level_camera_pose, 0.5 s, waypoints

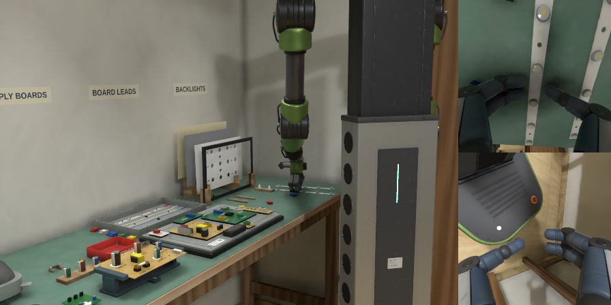R 568 712 1639, -67 74 2, -71 -65 28, 28, tips 0 -23 129, 12 22 131, -12 22 131. L 293 487 2033, 2 100 5, 45 -5 89, 28, tips 0 23 130, 12 -22 131, -12 -22 131. Base. Camera 1267, 0 15 99, 100 2 0
R642678660433574502429435528028t500500500i500500500m500500500 L573622758502600505545495589028t500500500i500500500m500500500 B500500500

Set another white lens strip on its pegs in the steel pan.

L573622758503600505545494589019t500495500i500505500m500504501
